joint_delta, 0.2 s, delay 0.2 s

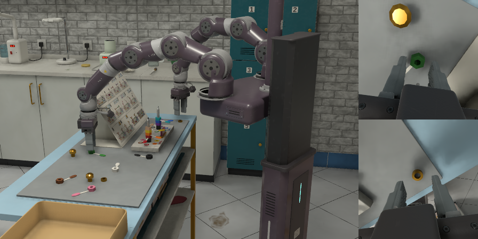R joints -3 57 22 68 0 33 -1, 539 -165 62, 1 0 -100, 7 -100 0, 44. L joints 22 67 25 41 0 46 20, 550 384 42, 0 0 -100, 66 -75 0, 39. Torso joints 824. Base. Camera -841 1406 698, 63 -71 -31, -75 -66 -1

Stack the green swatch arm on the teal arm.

L501539488477500497499497 B500500500
